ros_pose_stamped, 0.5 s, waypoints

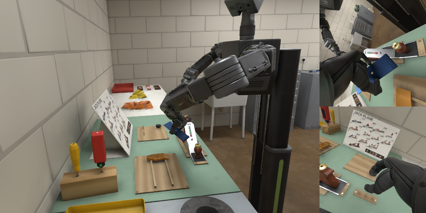R 347 -279 1029, -3 37 -93, 100 8 0, 32, tips 12 17 104, 20 62 105, 5 62 106, -8 34 56, -18 34 49. L 379 114 984, 25 -26 -93, 62 78 -6, 29, tips 13 -11 91, 13 -67 92, 5 -38 53, -8 -36 47, -18 -35 43. Base. Camera 420 1017 1357, 4 -96 -27, -100 -3 -3
right_pose: {position: {x: 0.3472, y: -0.2791, z: 1.0289}, orientation: {x: -0.665, y: -0.723, z: -0.127, w: 0.139}}
right_gripper: {position: 0.0324}
right_thumb: {thumb_x: 0.0125, thumb_y: 0.0167, thumb_z: 0.1043}
right_index: {index_x: 0.0198, index_y: 0.0616, index_z: 0.1053}
right_middle: {middle_x: 0.0051, middle_y: 0.0617, middle_z: 0.1056}
right_ring: {ring_x: -0.0084, ring_y: 0.0342, ring_z: 0.0555}
right_little: {little_x: -0.0185, little_y: 0.0337, little_z: 0.0493}
left_pose: {position: {x: 0.3794, y: 0.1136, z: 0.9835}, orientation: {x: 0.321, y: 0.929, z: -0.086, w: 0.163}}
left_gripper: {position: 0.0288}
left_thumb: {thumb_x: 0.0135, thumb_y: -0.0113, thumb_z: 0.0914}
left_index: {index_x: 0.0134, index_y: -0.0673, index_z: 0.0916}
left_middle: {middle_x: 0.0050, middle_y: -0.0383, middle_z: 0.0527}
left_ring: {ring_x: -0.0081, ring_y: -0.0363, ring_z: 0.0471}
left_little: {little_x: -0.0184, little_y: -0.0354, little_z: 0.0426}
base: {forward: 0.0000, left: 0.0000, turn_left: 0.000}

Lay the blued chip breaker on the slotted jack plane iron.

right_gripper: {position: 0.0328}
right_thumb: {thumb_x: 0.0117, thumb_y: 0.0164, thumb_z: 0.1043}
right_index: {index_x: 0.0198, index_y: 0.0611, index_z: 0.1053}
right_middle: {middle_x: 0.0050, middle_y: 0.0616, middle_z: 0.1055}
right_ring: {ring_x: -0.0084, ring_y: 0.0342, ring_z: 0.0556}
right_little: {little_x: -0.0180, little_y: 0.0334, little_z: 0.0484}
left_pose: {position: {x: 0.3504, y: 0.0783, z: 0.9959}, orientation: {x: 0.440, y: 0.865, z: -0.137, w: 0.199}}
left_gripper: {position: 0.0140}
left_thumb: {thumb_x: 0.0132, thumb_y: -0.0179, thumb_z: 0.0896}
left_index: {index_x: 0.0143, index_y: -0.0600, index_z: 0.0900}
left_middle: {middle_x: 0.0050, middle_y: -0.0383, middle_z: 0.0526}
left_ring: {ring_x: -0.0082, ring_y: -0.0364, ring_z: 0.0470}
left_little: {little_x: -0.0180, little_y: -0.0351, little_z: 0.0434}
